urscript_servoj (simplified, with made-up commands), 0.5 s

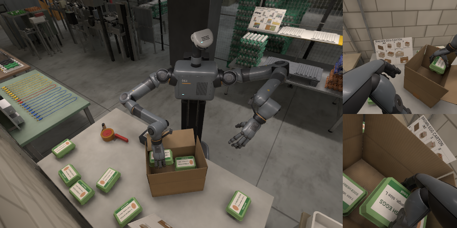R joints 37 62 -48 119 51 -74 46, 535 -178 204, -24 -6 -97, 94 23 -25, 91, tips 17 -11 122, 28 96 125, 6 96 125, -17 97 121. L joints 38 107 -28 125 129 -50 23, 478 227 409, -28 -47 -84, -94 32 14, 96, tips 17 13 122, 29 -105 124, 6 -107 125, -18 -107 121. Torso joints 745. Base. Camera 1135 -10 1154, -72 -11 -68, -12 99 -4
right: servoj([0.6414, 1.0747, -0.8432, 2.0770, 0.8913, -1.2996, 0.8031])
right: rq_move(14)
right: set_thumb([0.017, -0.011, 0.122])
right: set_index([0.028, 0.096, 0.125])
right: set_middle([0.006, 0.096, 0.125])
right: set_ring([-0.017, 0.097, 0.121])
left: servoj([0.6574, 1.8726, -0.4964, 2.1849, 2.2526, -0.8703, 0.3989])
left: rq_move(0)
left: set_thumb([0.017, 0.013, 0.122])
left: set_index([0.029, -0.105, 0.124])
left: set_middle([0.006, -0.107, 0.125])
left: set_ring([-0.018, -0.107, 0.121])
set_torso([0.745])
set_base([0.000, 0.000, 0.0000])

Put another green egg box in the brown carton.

right: servoj([0.5292, 0.9971, -0.9416, 1.9528, 0.7143, -1.1417, 0.7950])
right: rq_move(53)
right: set_thumb([0.017, 0.011, 0.126])
right: set_index([0.029, 0.080, 0.127])
right: set_middle([0.006, 0.087, 0.125])
right: set_ring([-0.019, 0.092, 0.121])
left: servoj([0.6563, 1.8755, -0.4966, 2.1852, 2.2561, -0.8688, 0.3956])
left: set_thumb([0.017, 0.013, 0.123])
left: set_index([0.030, -0.107, 0.124])
